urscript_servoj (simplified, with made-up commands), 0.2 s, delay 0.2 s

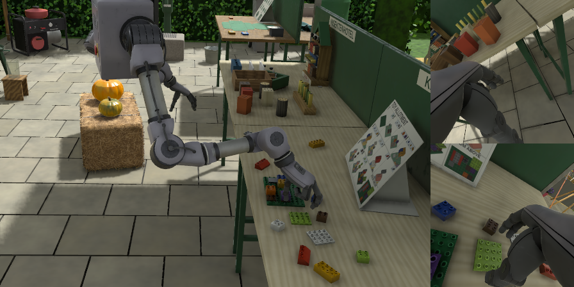R joints 0 34 97 9 -69 47, 472 -522 65, 0 1 -100, 77 -64 0, 70, tips 15 4 124, 24 89 125, 5 89 125, -11 40 66, -27 38 59. L joints -39 59 111 24 -30 37, 344 483 25, 0 0 -100, -100 0 0, 96, tips 15 12 123, 26 -105 124, 5 -106 125, -16 -106 122, -40 -102 103. Torso joints 490. Base. Camera -201 -1657 819, 29 87 -40, 95 -30 4
right: servoj([-0.0010, 0.5981, 1.6921, 0.1511, -1.2050, 0.8237])
right: rq_move(68)
right: set_thumb([0.015, 0.004, 0.124])
right: set_index([0.024, 0.089, 0.125])
right: set_middle([0.005, 0.089, 0.125])
right: set_ring([-0.011, 0.040, 0.066])
right: set_little([-0.027, 0.038, 0.059])
left: servoj([-0.6862, 1.0285, 1.9298, 0.4200, -0.5210, 0.6472])
left: rq_move(0)
left: set_thumb([0.015, 0.012, 0.123])
left: set_index([0.026, -0.105, 0.124])
left: set_middle([0.005, -0.106, 0.125])
left: set_ring([-0.016, -0.106, 0.122])
left: set_little([-0.040, -0.102, 0.103])
set_torso([0.490])
set_base([0.000, 0.000, 0.0000])

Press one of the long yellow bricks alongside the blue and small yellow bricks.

right: servoj([-0.0087, 0.7738, 1.5186, 0.2528, -1.1189, 0.9828])
right: set_index([0.024, 0.090, 0.125])
left: servoj([-0.6855, 1.0259, 1.9308, 0.4176, -0.5236, 0.6463])
